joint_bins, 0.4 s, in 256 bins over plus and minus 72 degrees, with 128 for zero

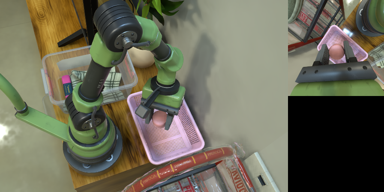R joints 40 13 136 -44 55 -33, 90 -157 199, -38 -15 -91, -6 99 -14, 42. Camera -228 -199 888, 46 13 -88, 41 -91 8

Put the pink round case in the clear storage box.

104 100 136 116 132 106 106
